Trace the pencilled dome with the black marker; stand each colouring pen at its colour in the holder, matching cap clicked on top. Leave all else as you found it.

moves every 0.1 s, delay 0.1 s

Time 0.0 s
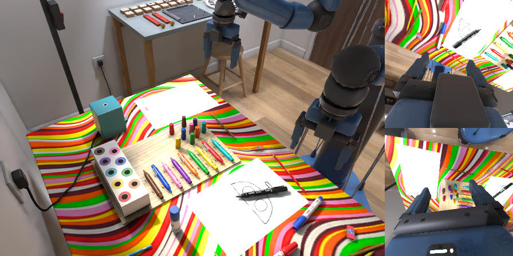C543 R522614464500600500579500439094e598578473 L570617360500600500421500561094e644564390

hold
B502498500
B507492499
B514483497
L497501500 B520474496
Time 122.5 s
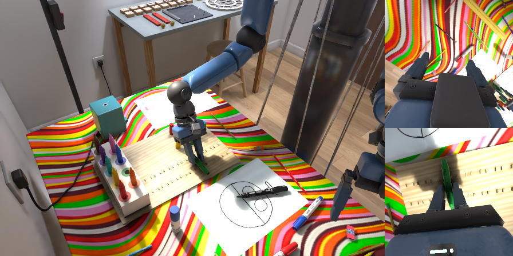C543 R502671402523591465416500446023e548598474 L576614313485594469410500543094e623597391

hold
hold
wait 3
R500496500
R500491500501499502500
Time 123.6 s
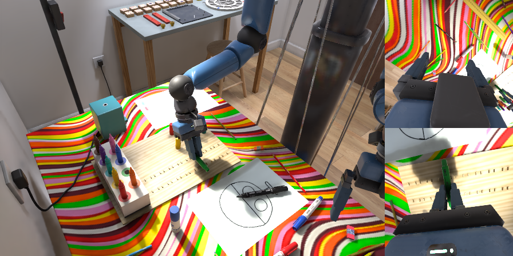C543 R501665402518593469418496443014e549598474 L576614314485594469410500543094e623597391

R486482492507492514500
R485482492508492515500
R485482492507492515500
R486482492507491515500
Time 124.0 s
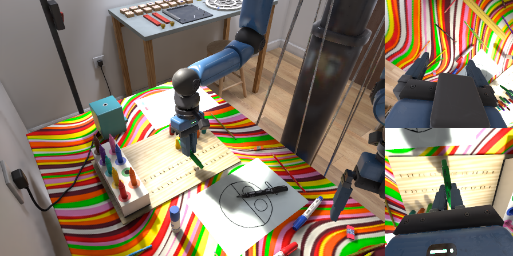C543 R495656399501598480427487433014e546598471 L576614313485594469410500543094e623597391

R484484491507492514500
R483486491507492514500
R481490491508492515500
R480491489507492515500
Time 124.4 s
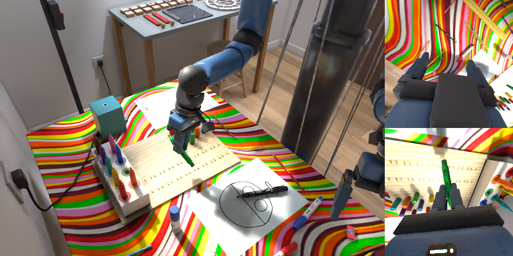C543 R488649395481598490440480422014e544598467 L576614313485594469410500543094e623597391

R479491489507492514500
R479491489507492514500
R479492489507492515500
R479491489507492515500
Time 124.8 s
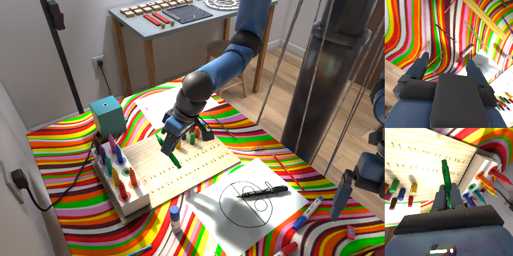C543 R479645390461592497455478413014e542597461 L576614313485594469410500543094e623597391

R480491489507492515500
R480491489507491514500
R479491489507491514500
R478491489507492515500
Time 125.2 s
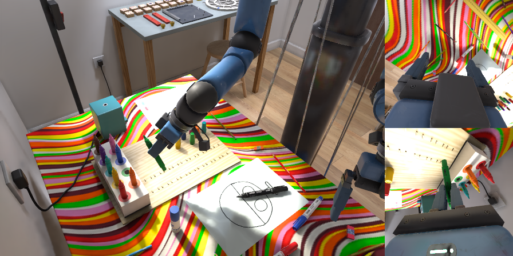C543 R470642385441581501472480406014e540596456 L576614313485594469410500543094e623597391

R479492491507492515500
R480493491507492515500
R481496494507492515500
R483499497507492514500
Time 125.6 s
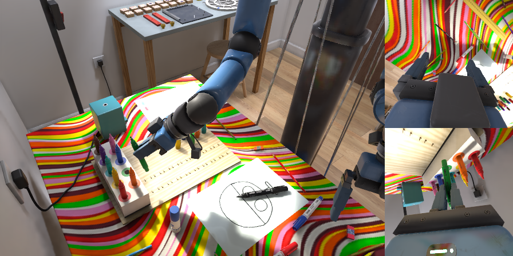C543 R460638381424566501487487402014e539595452 L576614313485594469410500543094e623597391

R484501500507492514500
R485502500507492514500
R489502500505494511500
R493501500503496507500
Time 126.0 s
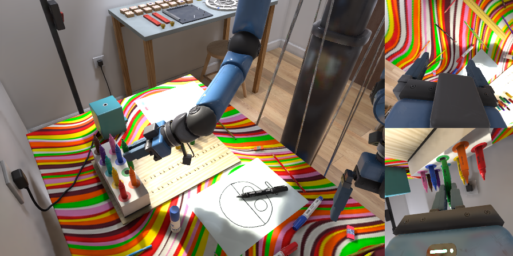C543 R453639380412548497501497400014e539594452 L576614313485594469410500543094e623597391

hold
hold
R500500500500500500500
hold
R500500501
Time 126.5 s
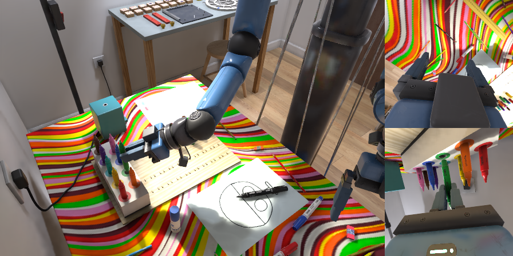C543 R451639380410542495505500400014e538594452 L576614313485594469410500543094e623597391

R500504501
R499509501
R499512501
R500515500
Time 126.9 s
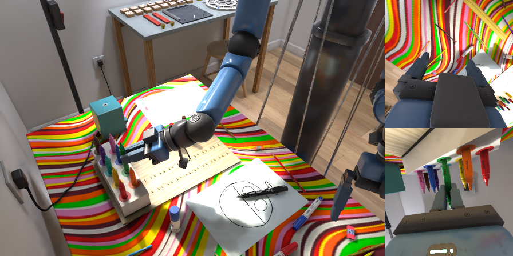C543 R450642380409542495505500400014e538594452 L576614313485594469410500543094e623597391

R500517500
R500518500
R500518500
R500516500500500500512
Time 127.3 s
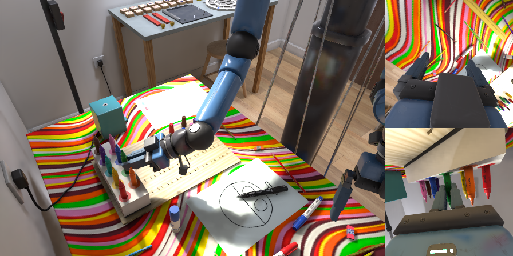C543 R450650380409542495505500400014e537593449 L576614313485594469410500543094e623597391

R501511500
R501506500
R500502500
hold
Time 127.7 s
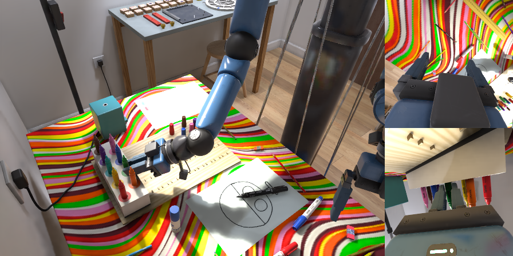C543 R450654380409542495505500400024e536592447 L576614313485594469410500543094e623597391

hold
hold
hold
hold
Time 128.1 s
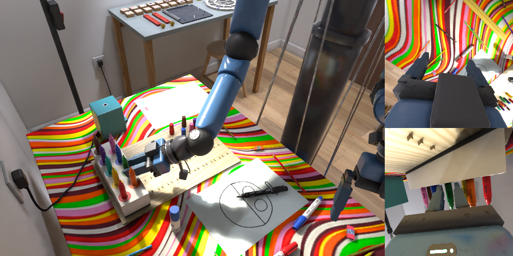C543 R450654380409542495505500400026e535592446 L576614313485594469410500543094e623597391

R506497501500501500500
R512493501499502499497
R518490500497505496500
R522489501495509493500
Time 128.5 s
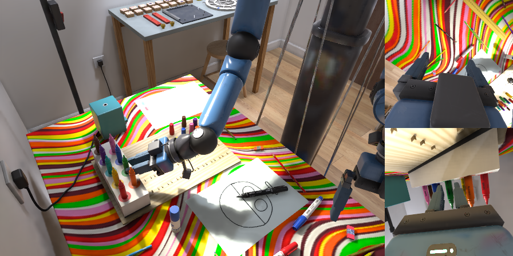C543 R454652380410544497503499400026e537593448 L576614313485594469410500543094e623597391

R521490504493511491500
R517493509493512490500
R512498516493513490500
R509501520492513490500
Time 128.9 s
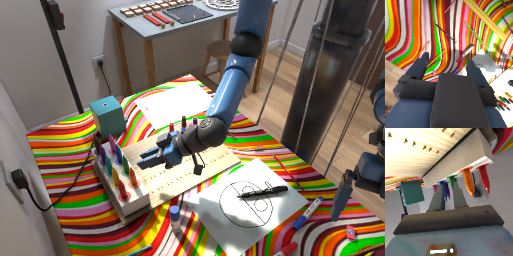C543 R462648382416554505488490401023e540594450 L576614313485594469410500543094e623597391

R508502523492513490500
R508502523493514490500
R507502523493514490500
R508502523492513489500
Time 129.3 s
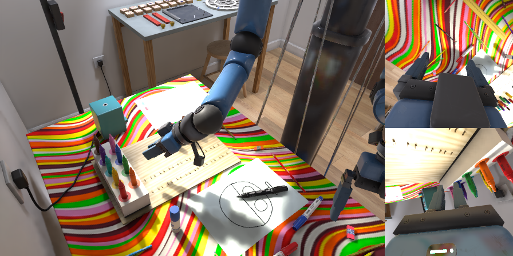C543 R466649393429569515463482409023e541595455 L576614314485594469410500543094e623597391

R508502523492513489500
R507503523493513490500
R507503523493513490500
R507503524493513490500
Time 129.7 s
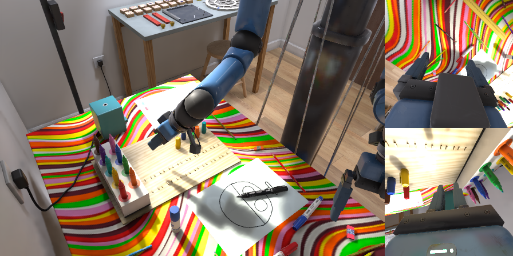C543 R470651403445581518443479421023e542597461 L576614313485594469410500543094e623597391

R507502524493513490500
R508502524493513490500
R508502524492513490500
R507503524492513490500
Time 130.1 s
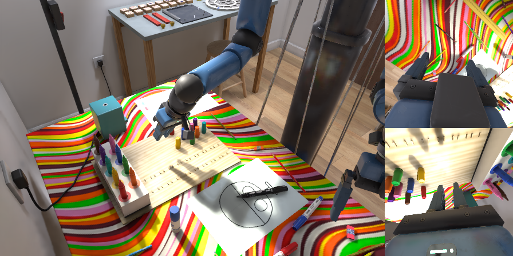C543 R473651412460590518427480434023e543598467 L576614313485594469410500543094e623597391

R507503524493513490500
R507503524493513490500
R507503524492513489500
R508504524493513489500
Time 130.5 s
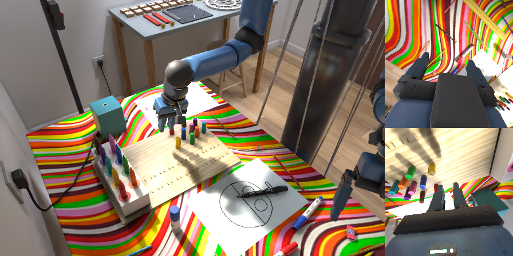C543 R476653423477597513413486452023e546598472 L576614313485594469410500543094e623597391

R507505524493513490500
R507506523493512491500
R506507517494510492500
R503508511496507494500
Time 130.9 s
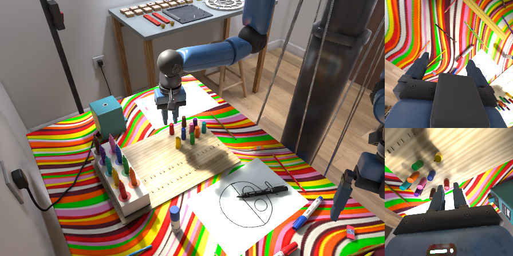C543 R479655433494600504404496471023e549598475 L576614313485594469410500543094e623597391

R501506506498504497500
hold
hold
hold
R501499500 L500501500
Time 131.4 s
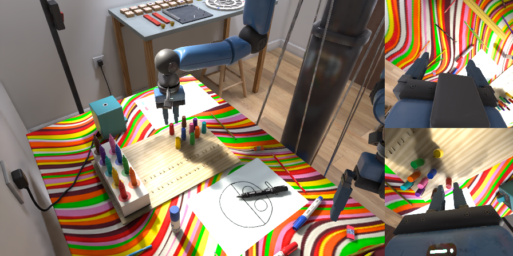C543 R480657436500600500402500478023e550598476 L576614313485594469410500543094e623597391

Re500504500 L500504500e500504500
R500499500e499509500 L500508501e500509500
Re499512499 L500511501e500512500
Re499515499 L500514500e500515500
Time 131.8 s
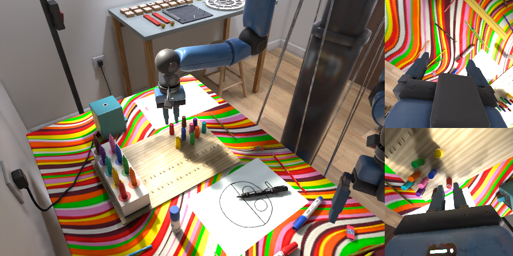C543 R480657436500600500402500478023e550600476 L576617314485594469410500543094e623598391

Re498517499 L500516499e500517499
Re498519499 L501518500e500519499
Re497519498 L501518500e500519500
Re497519498 L500518500e500519500
